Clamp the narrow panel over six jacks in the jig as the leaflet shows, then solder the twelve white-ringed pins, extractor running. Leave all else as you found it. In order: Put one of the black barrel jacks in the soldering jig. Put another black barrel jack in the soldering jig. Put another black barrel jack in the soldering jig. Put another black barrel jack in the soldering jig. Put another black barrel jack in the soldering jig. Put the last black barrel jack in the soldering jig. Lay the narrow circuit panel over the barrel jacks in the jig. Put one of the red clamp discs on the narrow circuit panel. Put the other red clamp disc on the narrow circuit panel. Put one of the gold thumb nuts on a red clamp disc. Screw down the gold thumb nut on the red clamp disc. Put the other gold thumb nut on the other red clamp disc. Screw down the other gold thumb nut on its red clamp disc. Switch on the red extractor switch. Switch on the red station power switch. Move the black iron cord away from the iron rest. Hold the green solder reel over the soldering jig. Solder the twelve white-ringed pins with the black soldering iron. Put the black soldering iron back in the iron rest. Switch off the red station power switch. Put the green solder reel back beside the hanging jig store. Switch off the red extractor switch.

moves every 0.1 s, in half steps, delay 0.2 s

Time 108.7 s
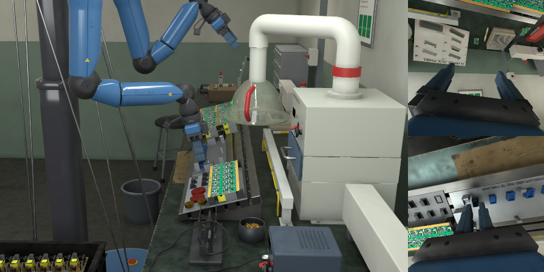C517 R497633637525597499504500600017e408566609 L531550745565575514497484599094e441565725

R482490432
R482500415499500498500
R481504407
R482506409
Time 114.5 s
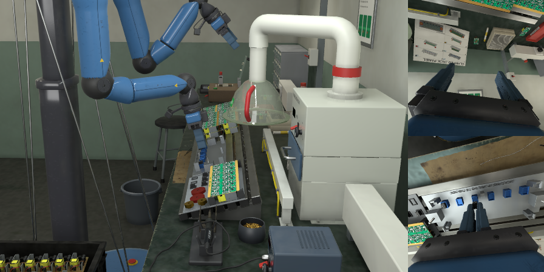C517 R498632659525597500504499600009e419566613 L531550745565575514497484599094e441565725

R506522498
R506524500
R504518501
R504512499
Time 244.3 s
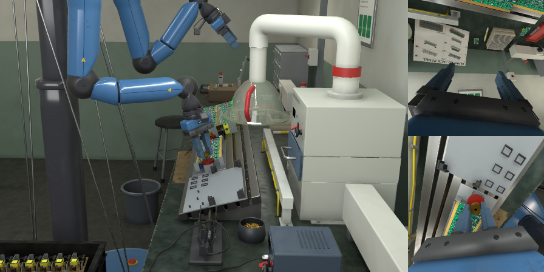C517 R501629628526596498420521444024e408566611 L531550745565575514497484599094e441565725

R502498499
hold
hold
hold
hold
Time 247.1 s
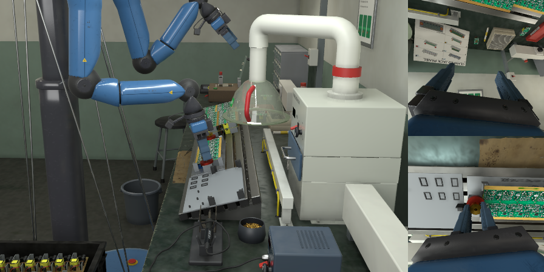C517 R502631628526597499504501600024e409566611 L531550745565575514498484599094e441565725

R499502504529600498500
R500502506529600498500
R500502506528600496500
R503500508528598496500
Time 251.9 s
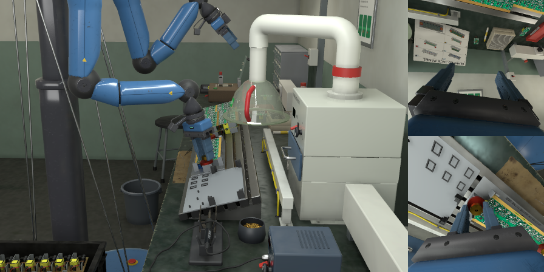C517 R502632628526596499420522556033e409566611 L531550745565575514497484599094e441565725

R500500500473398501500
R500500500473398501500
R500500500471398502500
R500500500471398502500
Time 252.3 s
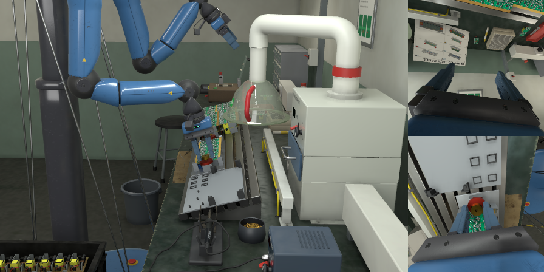C517 R502632628526597499405525480033e409566611 L531550745565575514497484599094e441565725

R500498500473398501500
R500498500473400501500
R500500500473400501500
R500500500479422501500
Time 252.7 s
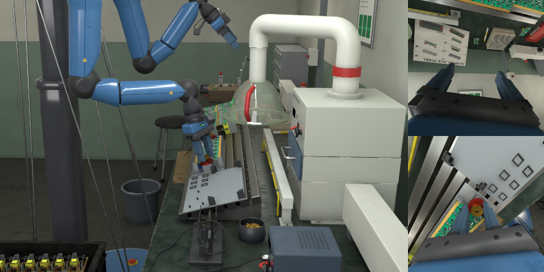C517 R502632628526597499456511411033e409566611 L531550745565575514497484599094e441565725

R500500500489462500500
hold
hold
R498500501503500501467
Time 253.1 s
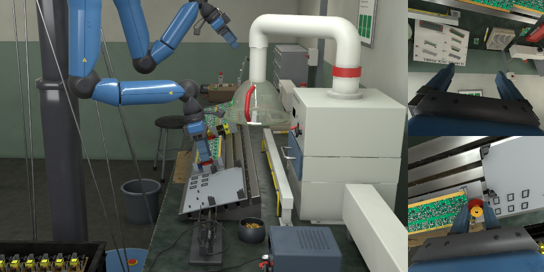C517 R502632628526596498491501400033e409566611 L531550745565575514497484599094e441565725

hold
hold
hold
hold
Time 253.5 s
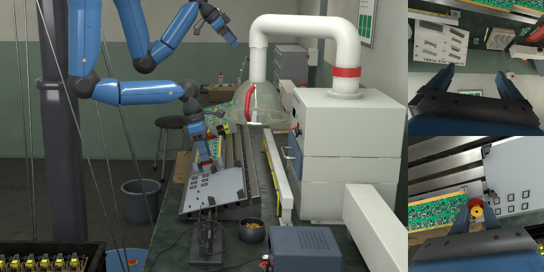C517 R502632628526597499491502400033e409566611 L531550745565575514497484599094e441565725

R501498502500500500500
R501498502502508499500
R501498502510544498500
R501498502521582499500
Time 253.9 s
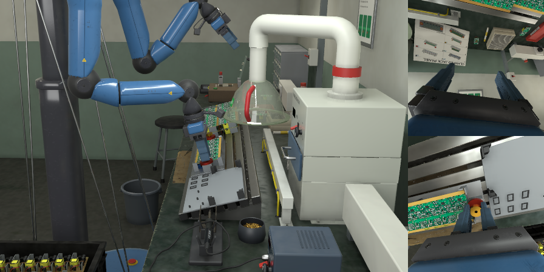C517 R502632628526597499488502401024e409566611 L531550745565575514497484599094e441565725

R501498502527598499500
R501498502527602499500
R501498502527602499500
R501498504529604498500
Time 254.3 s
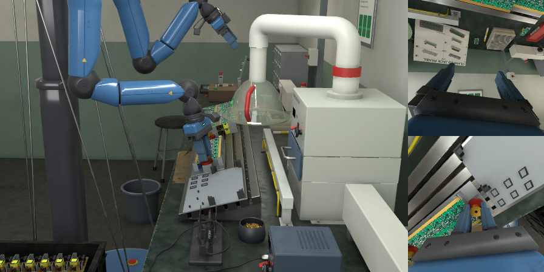C517 R501632628526597499436516425024e409566611 L531549745565575514497484599094e441565725

R501498504528604496500
R503498503528602496500
R503498503529602498500
R504498505529604498500
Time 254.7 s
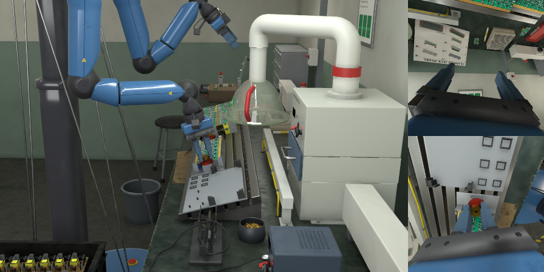C517 R501632628526597499403526495024e409566611 L531549745565575514497484599094e441565725

R504498505528602496500
R506498504528602496500
R506498504528604496500
R505498502528604496500
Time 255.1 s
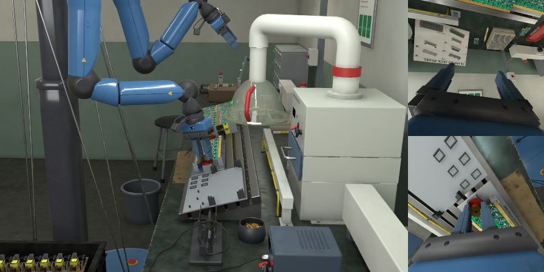C517 R501632628525597499436518575024e409566611 L531549745565575514497484599094e441565725

R505498502528602496500
R507498502526602497500
R507498502526604497500
R507498502528604496500
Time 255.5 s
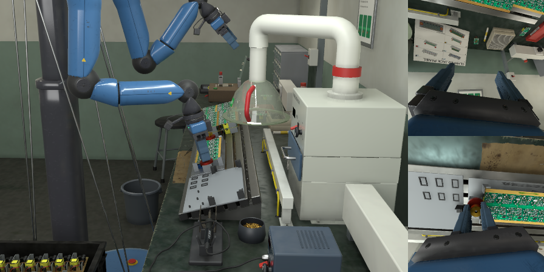C517 R501632628525597499498502600024e409566611 L531549745565575514497484599094e441565725

R506498500526602497500
R506498500526604497500
R506498500526604497500
R506498500526604497500
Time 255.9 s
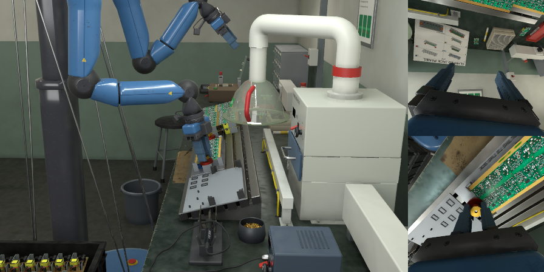C517 R501632628525597499575481564024e409566611 L531550745565575514497484599094e441565725

R506498498526604497500
R504498499526602497500
R504498499526602497500
R504498499526604497500
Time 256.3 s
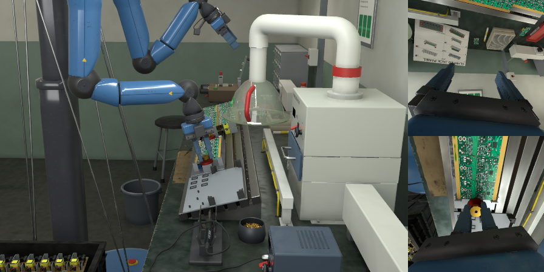C517 R501632628525597499596475489024e409566611 L531550745565575514497484599094e441565725

R504500499526604497500
R502500499525596497500
R502500499515560499500
R502500499504520499500
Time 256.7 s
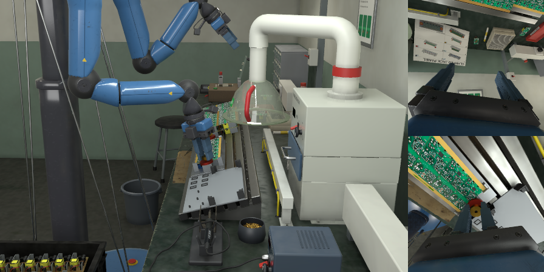C517 R501632628526597499566482427024e409566611 L531549745565575514497484599094e441565725

hold
hold
R502500499499500498510
R502500499499500498509
hold
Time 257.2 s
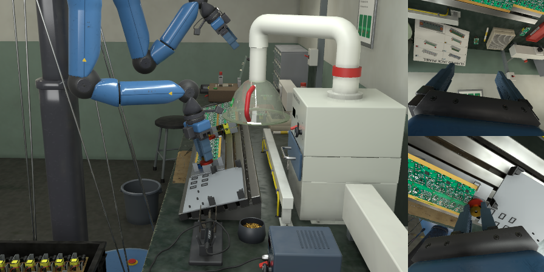C517 R502632628526597499553485416024e409566611 L531550745565575514497484599094e441565725

hold
R498500501492476501500
R497500499482436502500
R499498498475408503500
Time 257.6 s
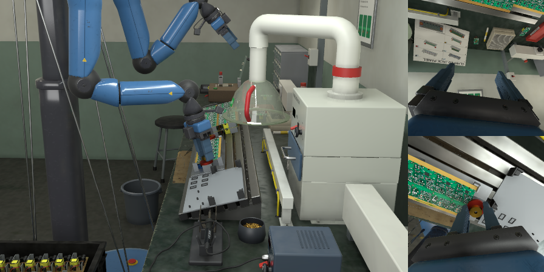C517 R502632628526596499559483421033e409566611 L531550745565575514497484599094e441565725

R500498500473400501500
R500500500473400501500
R500500500473400501500
R500500500473398501500
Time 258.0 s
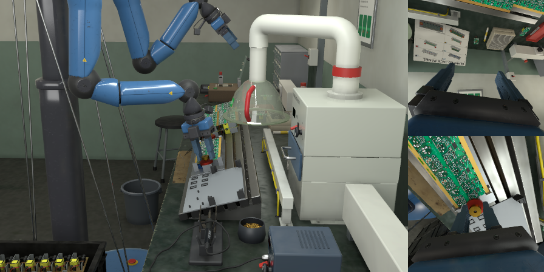C517 R502632628526597499595474484033e409566611 L531550745565575514497484599094e441565725

R500500500473398501500
R500500500473398501500
R500500500473400501500
R498500501471400502500
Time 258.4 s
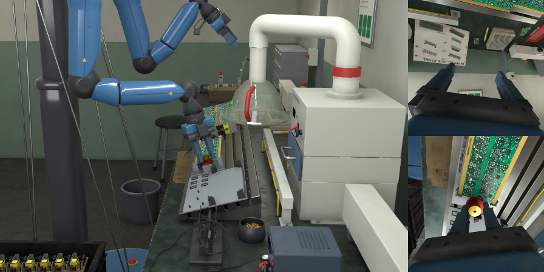C517 R502632628526596499571481567033e409566611 L531550745565575514497484599094e441565725

R498500501471398502500
R500498500473398501500
R499498498473398501500
R499500498473400501500
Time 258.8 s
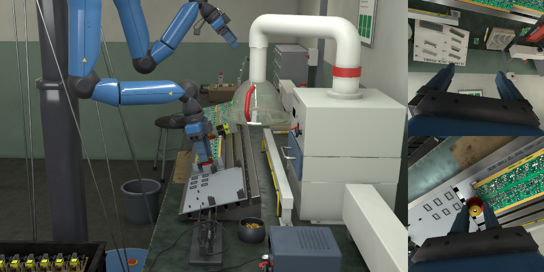C517 R502632628527596499513497599033e409566611 L531550745565575514497484599094e441565725

R500500500471400502500
R501500502471398502500
R500500500473398501500
R500500500473400501500
